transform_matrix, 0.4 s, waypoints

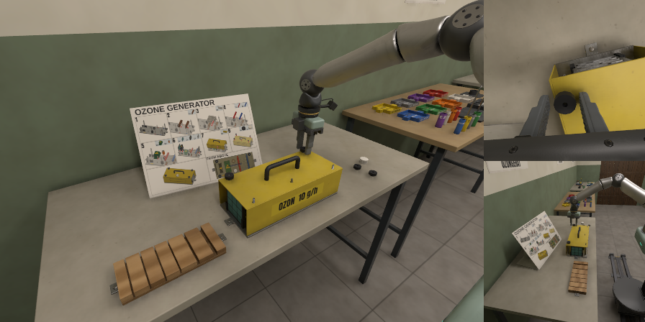R 667 -104 118, 0 0 -100, -99 14 0, 38. Base. Camera 129 468 511, 74 -44 -51, -52 -85 -1
matrix: -0.141 -0.990 0.000 0.667 -0.990 0.141 0.003 -0.104 -0.003 0.001 -1.000 0.118; gripper: 0.038
base: 0.000 0.000 0.000

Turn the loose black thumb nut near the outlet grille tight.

matrix: 0.691 -0.723 -0.003 0.666 -0.723 -0.691 0.001 -0.104 -0.003 0.001 -1.000 0.117
